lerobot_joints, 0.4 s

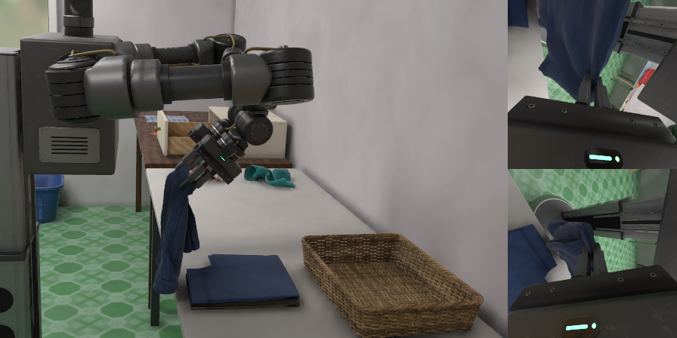R joints 98 12 -105 113 -64 46 105, 293 -70 288, -71 0 -71, -71 1 71, 6. L joints 99 16 -106 115 -67 46 -79, 294 104 287, -71 1 -71, -71 1 71, 8. Torso joints 801. Base. Camera 166 -1361 666, 21 95 -24, 98 -20 6
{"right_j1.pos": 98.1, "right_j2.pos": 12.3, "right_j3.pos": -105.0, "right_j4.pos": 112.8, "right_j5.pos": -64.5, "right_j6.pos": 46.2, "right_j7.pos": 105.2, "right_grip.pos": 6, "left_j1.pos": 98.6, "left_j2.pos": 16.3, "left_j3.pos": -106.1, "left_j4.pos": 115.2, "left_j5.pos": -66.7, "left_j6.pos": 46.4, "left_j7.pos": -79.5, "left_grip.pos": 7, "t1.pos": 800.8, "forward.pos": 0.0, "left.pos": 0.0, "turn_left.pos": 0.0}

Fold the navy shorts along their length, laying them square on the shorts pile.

{"right_j1.pos": 95.7, "right_j2.pos": 11.7, "right_j3.pos": -106.5, "right_j4.pos": 112.6, "right_j5.pos": -63.7, "right_j6.pos": 43.5, "right_j7.pos": 104.7, "right_grip.pos": 4, "left_j1.pos": 96.2, "left_j2.pos": 15.9, "left_j3.pos": -107.5, "left_j4.pos": 114.8, "left_j5.pos": -66.2, "left_j6.pos": 43.7, "left_j7.pos": -80.1, "left_grip.pos": 5, "t1.pos": 802.6, "forward.pos": 0.0, "left.pos": 0.0, "turn_left.pos": 0.0}
